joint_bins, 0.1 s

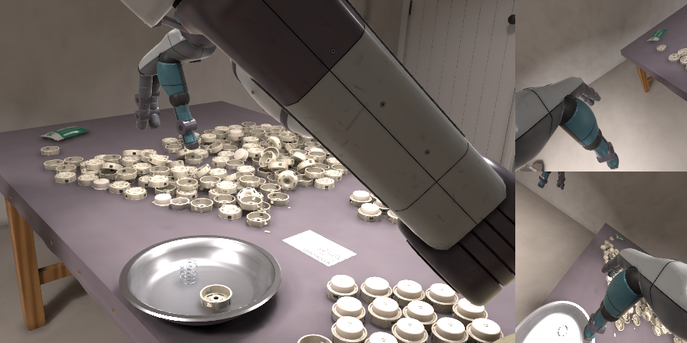R joints -9 37 44 143 53 -85 8, 387 -460 953, 0 0 -100, 100 0 0, 119, tips 21 -14 152, 30 130 154, 6 130 155. L joints 63 8 -37 99 8 -97 38, 775 -37 947, 0 0 -100, -100 0 0, 119, tips 21 14 152, 30 -130 154, 6 -130 154. Torso joints 480. Camera -332 -60 1176, 73 -60 -34, -63 -78 2

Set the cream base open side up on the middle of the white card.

128 128 128 128 128 128 128 255 128 128 128 128 128 128 128 128 128 128 128 128 128 128 128 128 255 128 128 128 128 128 128 128 128 128 128
